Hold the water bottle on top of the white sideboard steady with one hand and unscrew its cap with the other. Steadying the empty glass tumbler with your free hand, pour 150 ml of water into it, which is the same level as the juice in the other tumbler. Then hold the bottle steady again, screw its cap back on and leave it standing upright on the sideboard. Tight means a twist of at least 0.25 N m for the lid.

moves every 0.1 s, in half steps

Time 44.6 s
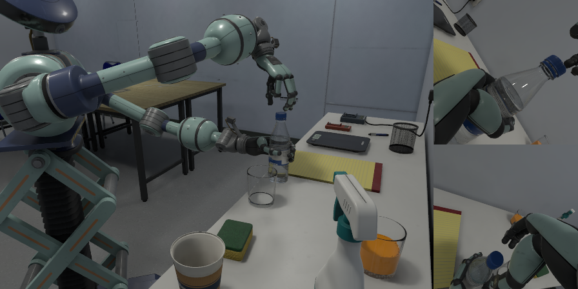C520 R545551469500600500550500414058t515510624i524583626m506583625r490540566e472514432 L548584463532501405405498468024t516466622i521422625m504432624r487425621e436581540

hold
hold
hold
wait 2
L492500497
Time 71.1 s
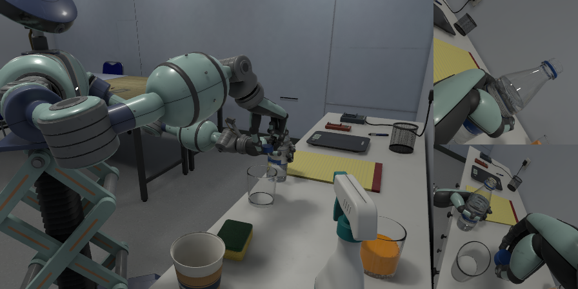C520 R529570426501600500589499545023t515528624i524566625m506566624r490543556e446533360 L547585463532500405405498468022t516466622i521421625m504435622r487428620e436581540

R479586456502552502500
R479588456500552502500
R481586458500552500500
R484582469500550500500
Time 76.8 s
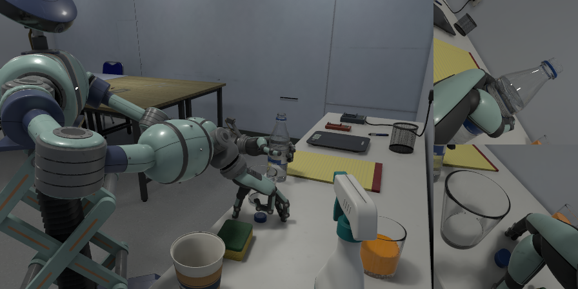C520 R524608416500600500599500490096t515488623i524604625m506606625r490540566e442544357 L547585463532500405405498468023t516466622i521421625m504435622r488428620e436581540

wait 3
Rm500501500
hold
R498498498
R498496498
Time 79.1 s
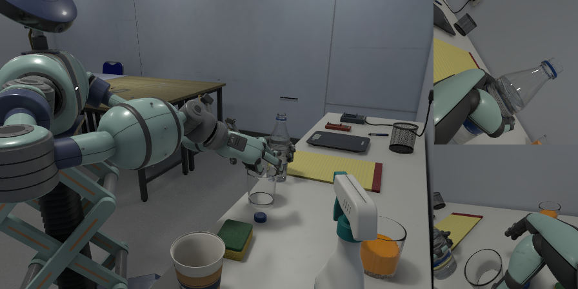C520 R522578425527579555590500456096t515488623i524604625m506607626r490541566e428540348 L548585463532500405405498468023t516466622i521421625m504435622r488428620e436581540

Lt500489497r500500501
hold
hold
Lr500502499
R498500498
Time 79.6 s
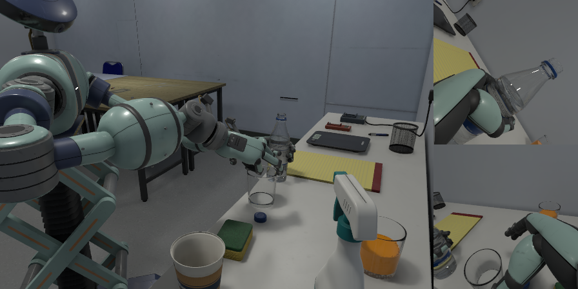C520 R522579425527579555590500456096t515488623i524604625m506607626r490541566e428540348 L547585463532500405405498468023t516466622i521421625m504435622r488428620e436581540

hold
hold
hold
hold
R500510506
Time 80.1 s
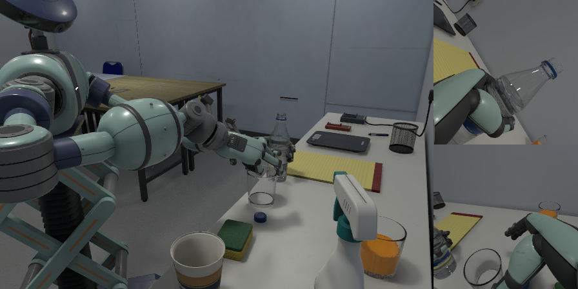C520 R522579425527579555590500456096t515488623i524604625m506607626r490541566e428540348 L548585463532500405405498468023t516466622i521421625m504435622r488428620e436581540

R501522512
R505538520
R508546529t500507502i500498501m500498500
R510548533t500511502i500495501m500494500e552518532
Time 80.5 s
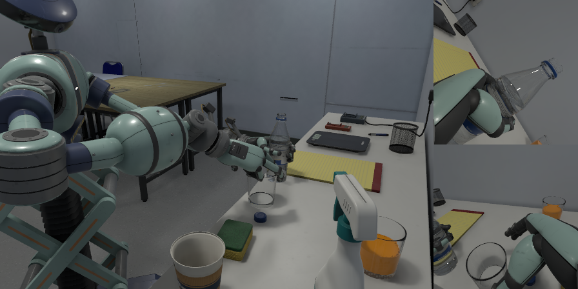C520 R524586429527579555590500456096t515489623i524604625m506607625r490541566e432542350 L547585463532500405405498468023t516466622i521421625m504435622r488428620e436581540

R510544531t500513501i500492500m500491499
R510536525500500500500t500513500i500490500m500490500
R507530521t500509500i500490500m500489500
R505520512t500503500i500501500m500489500
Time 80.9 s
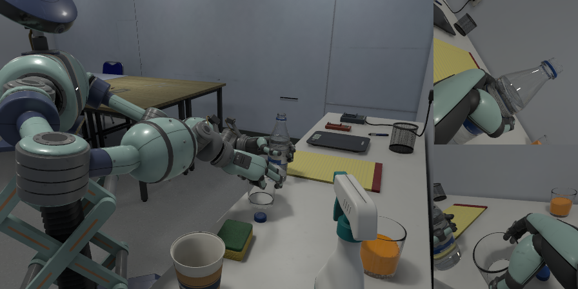C520 R526594434527579555590500456074t515505624i524593625m506595625r490541566e438545354 L548585463532500405405498468023t516466622i521421625m504435622r488428620e436581540

R501512508t500502500m500495500
Ri500504500m500495500
Rt500508500i500496500m500498500
Rt500515500i500492501m500495500r500500497
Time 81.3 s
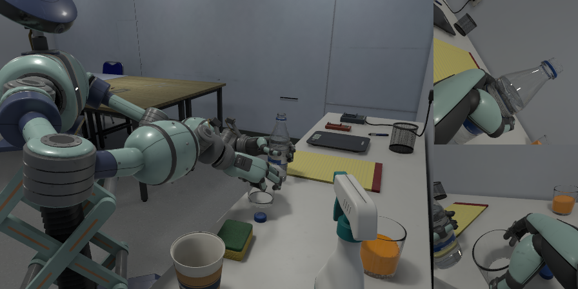C520 R527595435527579555590500456073t515505624i524597626m506590625r490541566e439545355 L547585463532500405405498468023t516466622i521421625m504435622r488428620e436581540

Rt501521499i499489501m500492500
Rt501519499m500491499r500500497
Rr500500497
hold
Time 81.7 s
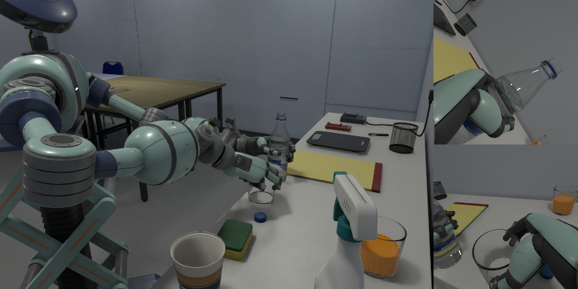C520 R527595436527579555590500456069t515507625i523593626m506589625r490541562e439545355 L547585463532500405405498468023t516466622i521421625m504435622r488428620e436581540

Rr500500497
Ri500492500r500501497 L494502500
L494494500
Rr500501497 L494484500
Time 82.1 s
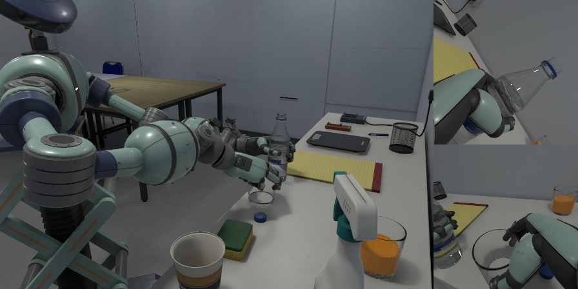C520 R527595435527579555590500456068t516507625i524592626m506589625r490541558e439545355 L548585463533501405405498467023t516466622i521421625m504435622r488428620e436581540

L494468498500498500500
L492454495502496498500
Rt499518499r500501499 L488458495511494493500
L486470495517494489500
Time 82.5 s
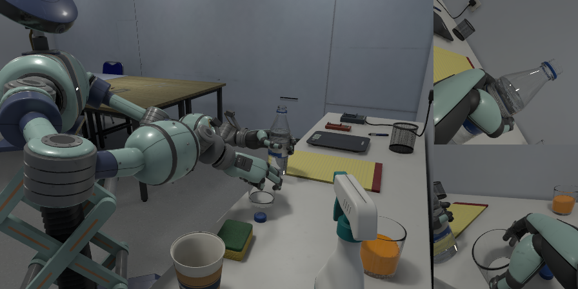C520 R527595435527579555590500456068t516507625i524592625m506589625r490542556e439545355 L548578463535502406406500465022t515466622i521421625m504435622r488428620e436581541

L488482497523492486500
L490488497527490482500e505494490
L488492495529492482500e506490494
L488492497529492482500r500500501e508488497
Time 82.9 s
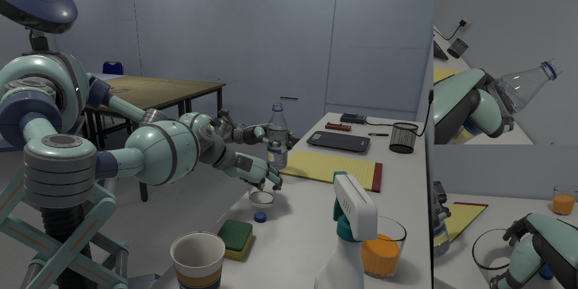C520 R527595435527579555590500456068t516508625i524593625m506590625r490543556e439546355 L546576463542514410410518461022t515466622i520421625m504435622r488428620e435583541

L488496499531492482500e506488496
L488502499531492482500e506488496
L490506499531492484500e508486497
L490508499531492484500r500502499e510486497
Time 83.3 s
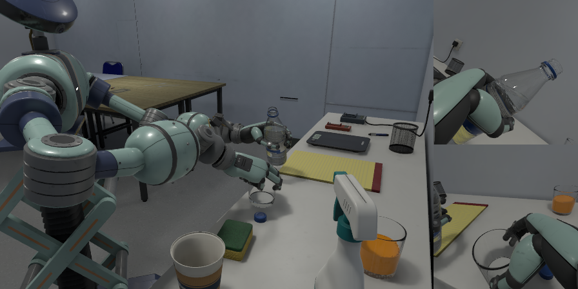C520 R527595435527579555590500456068t515508625i524593625m506590625r490543556e439545355 L545578463550528418415537461023t515466622i520421625m504435622r488427621e435582543

L490508499531492484500e510482499
L488508499531490486500e512478501
L490508501531490486500e514474501
L490510499533492486500e516472501
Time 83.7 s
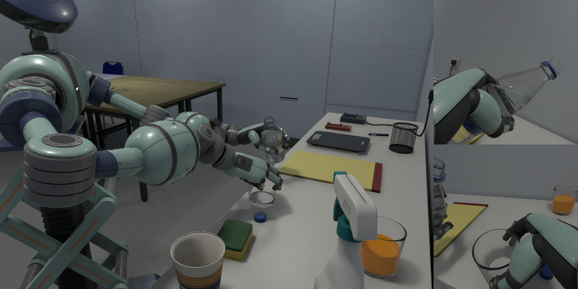C520 R527595435527579555590500456068t515508625i524593625m506590625r490543556e439545355 L544581463558539428422553466023t515466622i520421625m504435622r487428620e436579545

L490510501533494486500e518470499
L488512501533494488500e512478497
L490514501533496488500e509486493
L490518499533498488500
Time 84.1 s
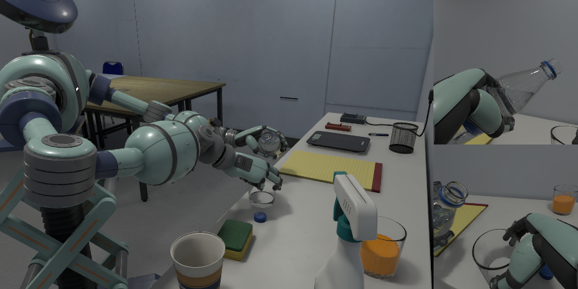C520 R527595435527579555590500456068t515508625i524593625m506590625r490543556e439546355 L543585464565548441429567476023t515466622i520422625m504435622r487428620e438575547

L492518501533500488500
L494516502531500488500
L496512502525500490500t502482494i500509499m500504500r500501501
L494508502519500493500
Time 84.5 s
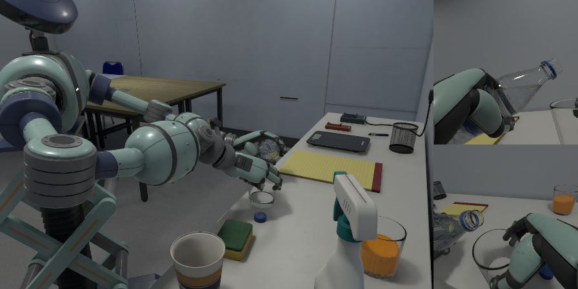C520 R527595435527579555590500456068t515508625i524593625m506590625r490543556e439546355 L543590464569554452435576491022t516466622i520422625m504436623r487428620e439574547

hold
Lm500504500r500502500
hold
hold
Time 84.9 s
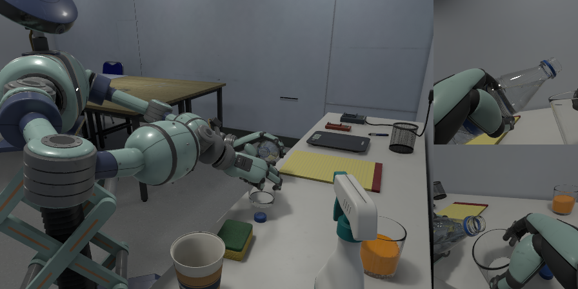C520 R527595435527579555590500456068t515508625i524593625m506590625r490543556e439546355 L543590465570555454436577493021t516466622i520423624m504435624r487428621e439574547

hold
hold
L496494500i500508500m500505499r500503500
hold
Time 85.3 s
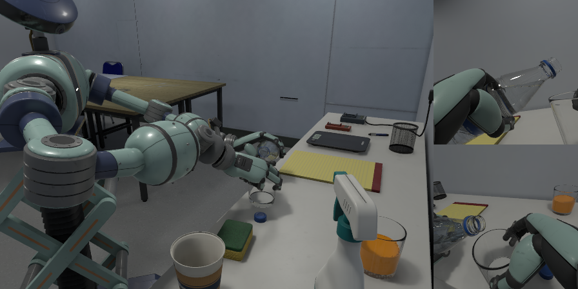C520 R527595435527579555590500456068t515508625i524593625m506590625r490543556e439546355 L543590465570555454436576493021t516466622i520424625m504436624r487429621e439574547

hold
hold
hold
Lt501482494i500508499r500503499
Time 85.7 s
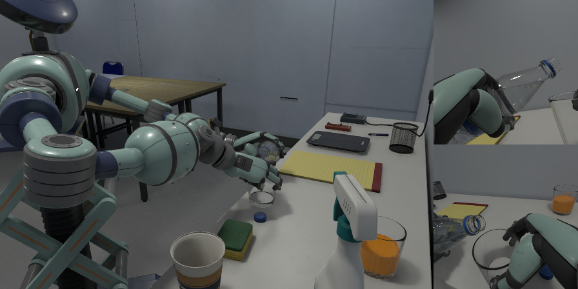C520 R527595435527579555590500456068t515508625i524593625m506590625r490543556e439546355 L543590465570555454436576493021t517466622i520424625m504436624r487429621e439574547

hold
hold
hold
hold
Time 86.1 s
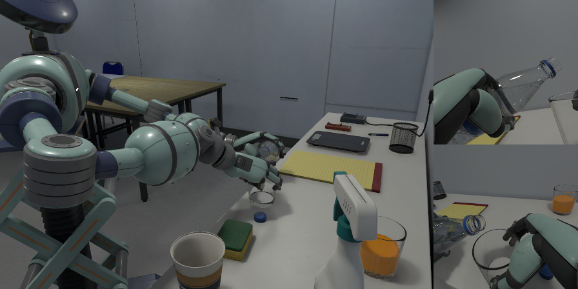C520 R527595435527579555590500456068t515508625i524593625m506590625r490543556e439546355 L543590465570555454436576493020t517466622i520425624m504436624r487430621e439574547

hold
hold
hold
hold
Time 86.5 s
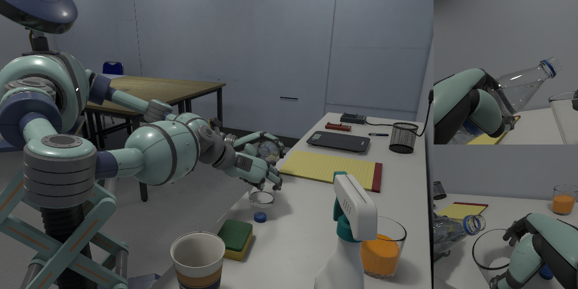C520 R527595435527579555590500456068t515508625i524593625m506590625r490543556e439546355 L543590465570555454436576493020t517466622i520425624m504436624r487430621e439574547

L496494504510500497500
L498492506519500493500
L498490506521500491500
L496490504519500493500
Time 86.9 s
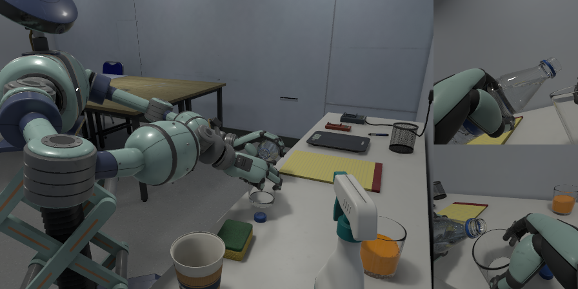C520 R527595435527579555590500456068t515508625i524593625m506590625r490543556e439546355 L544590466572556459439579501020t517466622i520425624m504436624r487430621e440572548

L496490502517500493500
L496488500512500495500
L496490500508500497500
hold
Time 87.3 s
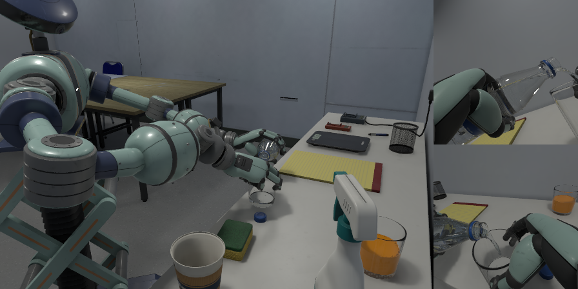C520 R527595435527579555590500456068t515508625i524593625m506590625r490543556e439546355 L544589466574557464442581507020t517466622i520425624m504436624r487430621e440570548

L494494500504500500500
hold
L496492502
L496492502502500498500
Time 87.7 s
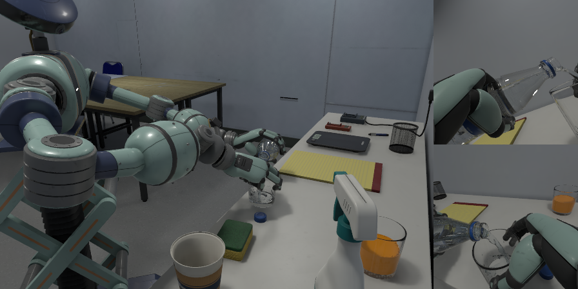C520 R527595435527579555590500456068t515508625i524593625m506590625r490543556e439546355 L544589466574557465442581509020t517466622i520425624m504436624r487430621e441570549

hold
hold
L496494500502500500500
L496494500504500500500
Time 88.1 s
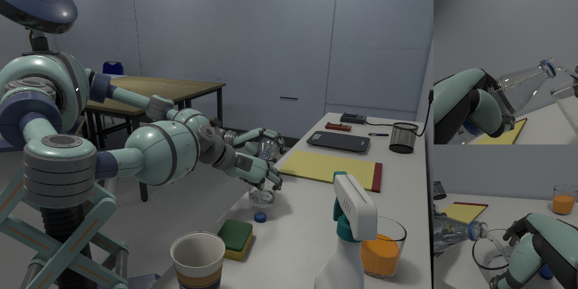C520 R527595435527579555590500456068t515508625i524593625m506590625r490543556e439546355 L544588466574557465442581509020t517466622i520425624m504436624r487430621e441570549

L496492500
hold
hold
hold
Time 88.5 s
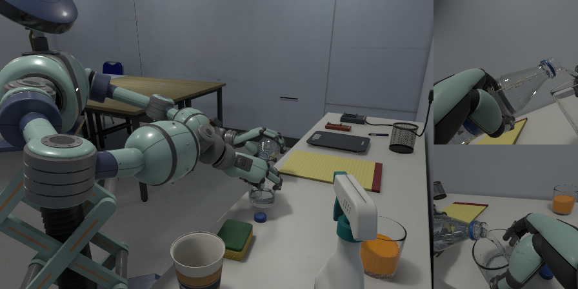C520 R527595435527579555590500456068t515508625i524593625m506590625r490543556e439546355 L544588466574557466442581510020t517466622i520425624m504436624r487430621e441569549

hold
hold
L494494502502500498500
Rt498517499 L494492502504500498500
